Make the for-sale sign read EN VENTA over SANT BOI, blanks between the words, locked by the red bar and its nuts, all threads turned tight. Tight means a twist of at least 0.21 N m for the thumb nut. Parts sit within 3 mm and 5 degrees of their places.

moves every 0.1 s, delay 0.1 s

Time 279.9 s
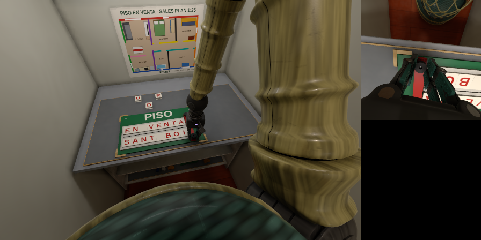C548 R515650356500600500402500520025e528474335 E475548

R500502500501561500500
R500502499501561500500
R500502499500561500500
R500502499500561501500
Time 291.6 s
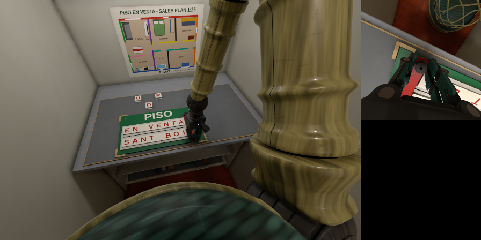C548 R516651356500600500416500445033e536475339 E475548

R500500500499441500500
R500500500499441500500
R500500500500441500500
R500500500500441500500
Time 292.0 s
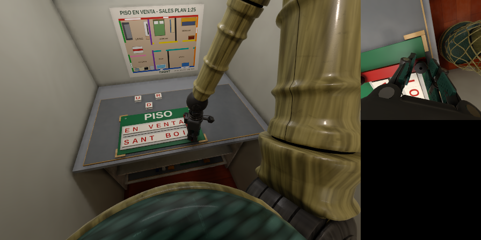C548 R515651356500600500489500401033e553479343 E475548

R499500500499442499500e546517513
R500500500499444499500
R500500500499445500500e532515508
R499500499500458500486e523511505
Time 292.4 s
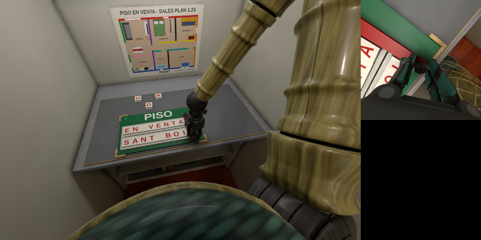C548 R515651356500600500568500426033e570486348 E475548

R499500499500480500500
R499500499500495500500
hold
hold
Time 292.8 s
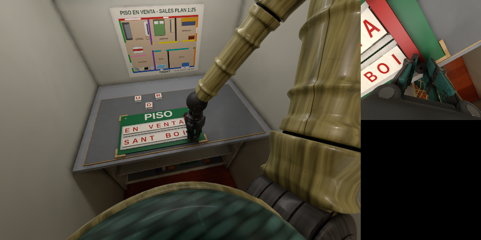C548 R515651356500600500580500440024e573487349 E475548

R500499500500500500495
R500499500500512500500
R500499500500534500500
R500499500501550500500e473487494
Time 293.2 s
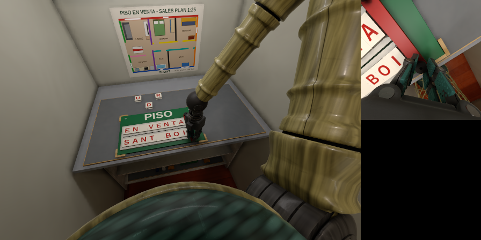C548 R515651356500600500564500423023e570486348 E475548

R500499500501556500500
R500499500501557500500
R500499500501558500500e454483487
R500499500501559499500
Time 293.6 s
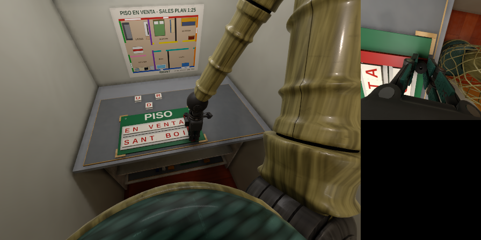C548 R515651356499600500485500401023e555479344 E475548

R500499500501560499500
R500499500501560499500
R500499500501560500500
R500499500501560500500
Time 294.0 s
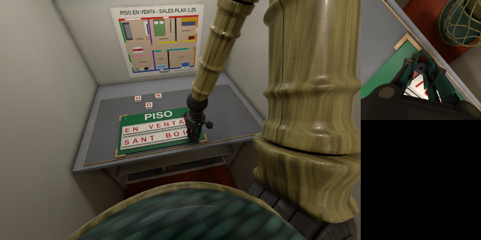C548 R516651356500600500414499450023e537475339 E475548

R500499500501560500500
R500499499501559500500
R500499499500559499500
R499498499500560500500
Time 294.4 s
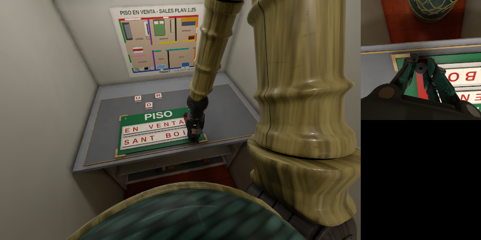C548 R516651356500600500407500536023e527474336 E475548

R499498499500560500500e489499495
R499498499501559500500
R499498499501559500500
R499498499500559500500
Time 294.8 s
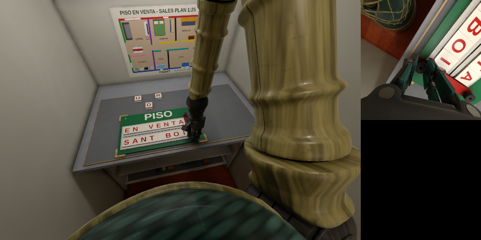C548 R516651356500600500470500595023e521474334 E475548

R499498499500559500500
R499498499500560500500e491499496
R498498499501560500500
R498498499501559500500
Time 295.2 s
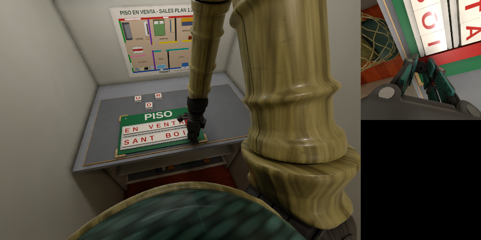C548 R515651356500600500555500583023e517475333 E475548

R498498499501559500500
R498498499500560501500
R498498499500560501500
R498498499500552500500
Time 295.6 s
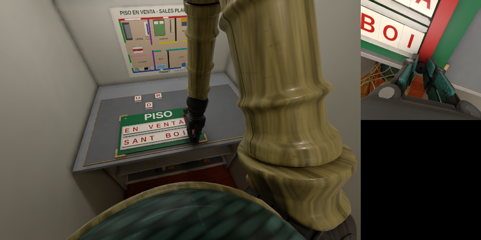C548 R516651356500600500600500509023e509475330 E475548

R498498499500530500500
hold
hold
R500500500500500500500
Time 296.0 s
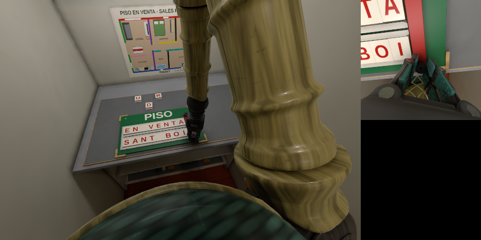C548 R516651356500600500598500482023e505476329 E475548

hold
hold
hold
hold
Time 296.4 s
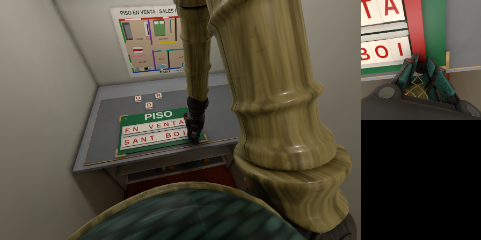C548 R516651356500600500598500481023e506476329 E475548

R499500500500499500510
hold
hold
hold
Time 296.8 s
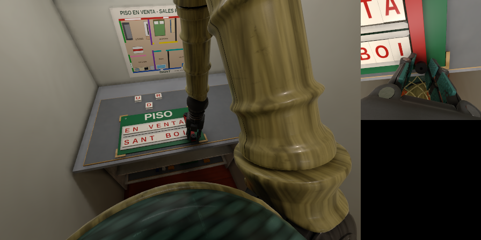C548 R516652356500600500598500482033e506476329 E475548

R500499499500486500500
R499499499500462500500
R499499499500446500500
R500500500500441500500
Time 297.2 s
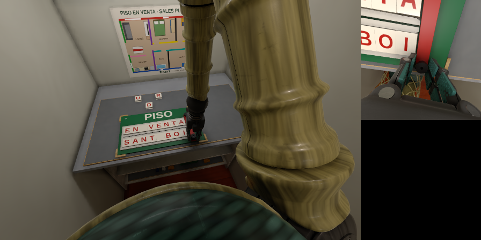C548 R515651356500600500596500529033e511475331 E475548

R500500500500440500500
R500499500500440499500
R500499499500440499500
R500500499499441500500
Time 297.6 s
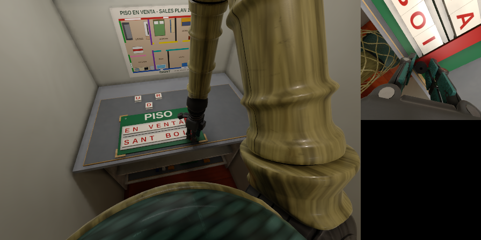C548 R515651356500600501537499593033e517474333 E475548

R500500500499441500500
R500500501500441500500
R500500500500441500500e514500504
R500499499500440499500
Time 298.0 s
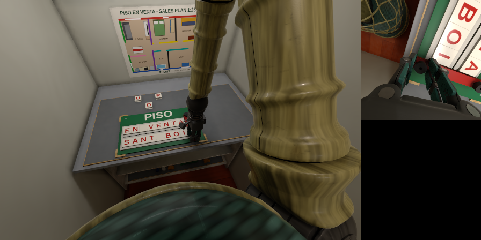C548 R515651356500600500451500587033e523474335 E475548

R500499500500440499500
R500500500499441500500
R500500500499441500500e519501507
R501500500500441500500
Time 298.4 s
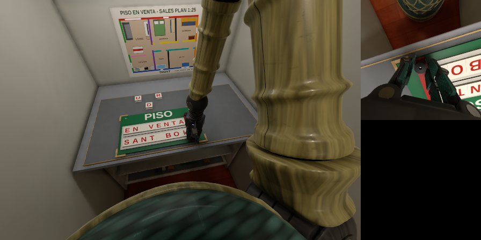C548 R515651356500600500401500516033e529475337 E475548

R500500500500441499500
R499500500500441499500e524503507
R500500500499440500500
R501500500499440500500
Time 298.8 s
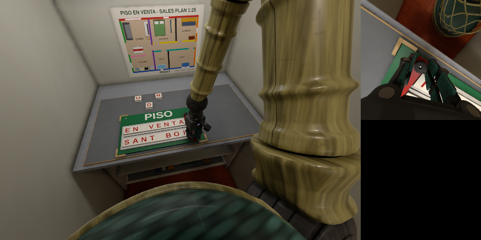C548 R516651356500600500426500433033e540476340 E475548

R501500500500441500500
R499500500500441500500
R499500500499441499500
R500500500499442499500
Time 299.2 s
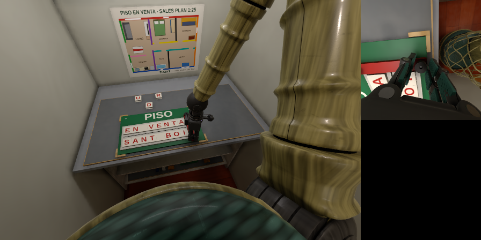C548 R516651356500600500505500400033e559481345 E475548

R500500500499444500500
R499500499500445500500e534515508
R499500499500452500486
R500500500500472500500
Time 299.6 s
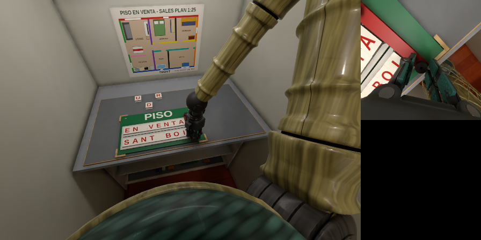C548 R515651356500600500575500434031e572487349 E475548

hold
hold
R499499500500507500500
R500499500500528500494e488494498
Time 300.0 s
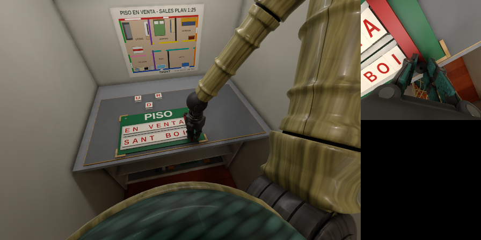C548 R515651356500600500578500437024e573487349 E475548

R500499500500546500500
R500499500501554500500e470486492
R500499500501556500500
R500499500501557500500
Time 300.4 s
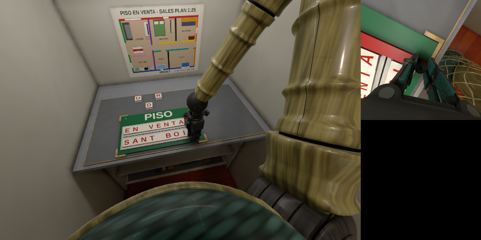C548 R515651356500600500515500401024e562482346 E475548

R500499500501558500500
R500499500501559499500
R500499500501560499500
R500499500501560499500
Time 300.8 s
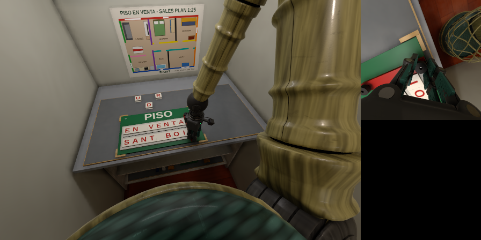C548 R515651356499600500433499425024e542476341 E475548

R500499500501560499500
R500499500501560500500
R500499500501559500500
R499498499500559500500
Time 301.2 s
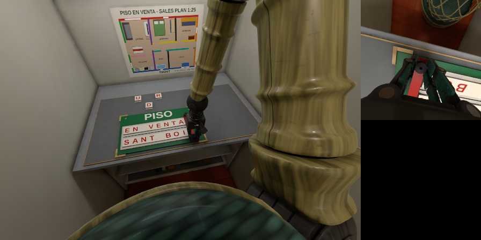C548 R515651356500600500400500505024e529475337 E475548

R499498499500560500500e487498495
R499498499501560500500
R499498499501559500500
R499498499500559500500
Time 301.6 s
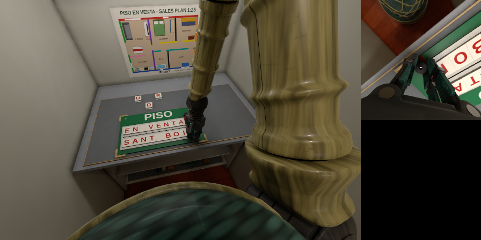C548 R515652356500600500442500581024e523475335 E475548

R499498499500560500500
R499498499500560500500
R499498499501559500500e492499496
R498498499501559500500
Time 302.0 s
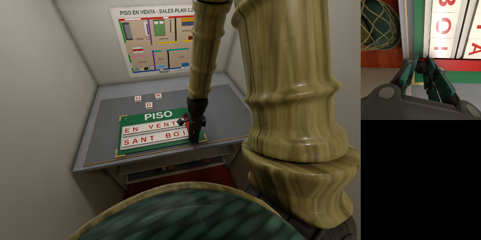C548 R516652356500600500527500596024e519475334 E475548

R498498499500559501500
R498498499500559501500
R498498499500560500500
R498498499500560500500
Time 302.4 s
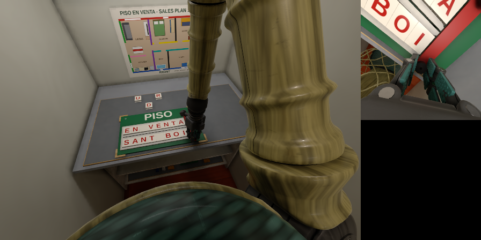C548 R516652356500600500592500539024e513475332 E475548

R498498499500558500500
R498498500500539500500
R498498500500516500500
hold
